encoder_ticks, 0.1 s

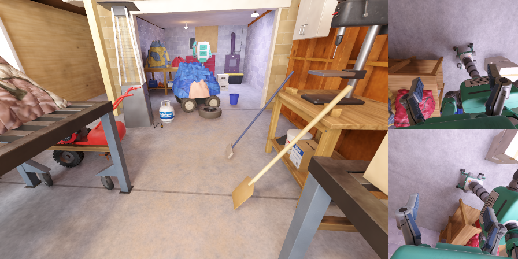R joints 167 -5 11 57 2 -109 102, 435 -185 1458, 0 0 -100, -100 0 0, 116. L joints 161 4 33 52 -15 -114 25, 439 183 1470, 0 0 -100, 0 -100 0, 116. Torso joints 338. Base. Camera -6421 1268 1344, 89 -12 -43, -15 -99 -2
3952,1995,2168,2701,2076,806,3210,116,3882,2096,2428,2637,1878,754,2331,116,338,0,0,2048

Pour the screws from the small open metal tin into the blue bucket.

3954,1994,2169,2702,2076,806,3210,116,3884,2097,2428,2640,1878,755,2332,116,338,62,-1,2031
